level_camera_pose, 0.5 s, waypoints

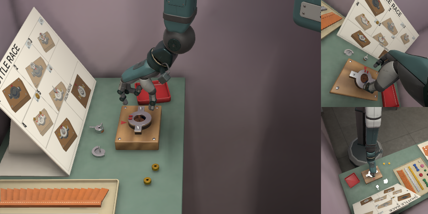R -93 763 1035, -1 100 0, -93 -1 36, 40, tips 15 9 124, 15 84 125, 6 43 74. Base. Camera 861, -3 60 80, 100 4 0
R477691509499600500407499536040t500500500i500500500m500500500 B500500500

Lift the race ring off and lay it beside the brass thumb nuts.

R477692509499600500407499536042t500498501i501504501m500500504
